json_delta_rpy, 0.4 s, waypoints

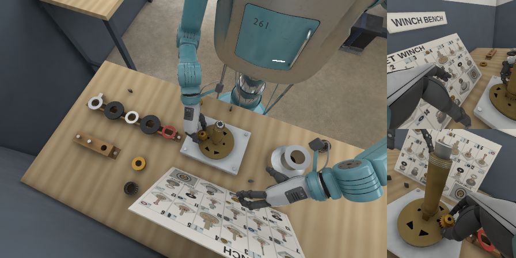R 426 -107 62, -1 34 -94, 100 0 -1, 20, tips 15 22 124, 16 70 125, 6 45 63. L 533 98 156, -15 -48 -86, -87 48 -11, 96, tips 15 12 123, 21 -106 124, 4 -106 125. Base. Camera 643 -20 725, -32 -17 -93, -39 92 -4

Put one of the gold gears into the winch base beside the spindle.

{"right": {"position": {"x": -2.1, "y": 10.0, "z": -2.8}, "rotation": {"roll": -0.3, "pitch": 0.3, "yaw": 0.0}, "grip": 0.06, "thumb": {"thumb_x": 1.3, "thumb_y": 15.3, "thumb_z": -3.6}, "index": {"index_x": 1.8, "index_y": -16.1, "index_z": -3.9}, "middle": {"middle_x": 0.0, "middle_y": 0.1, "middle_z": 0.0}}, "left": {"position": {"x": -0.1, "y": 0.1, "z": 0.1}}, "base": {"forward": -0.1, "left": -0.1, "turn_left": 0.0}}
